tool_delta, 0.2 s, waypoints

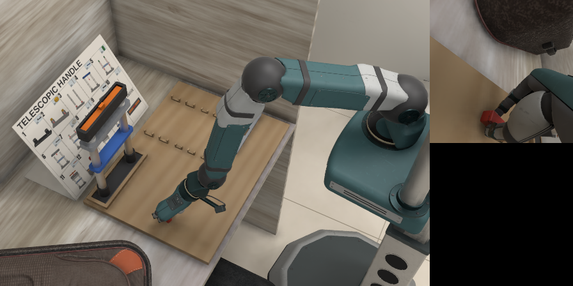R -130 1417 846, -21 92 33, -84 0 -55, 5, tips 15 32 125, 16 60 127, 7 43 74. Base. Camera 1456, 0 79 62, 100 -1 0

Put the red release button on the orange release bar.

R500500500500500500495t501511497i502489496m500500495 B500500500
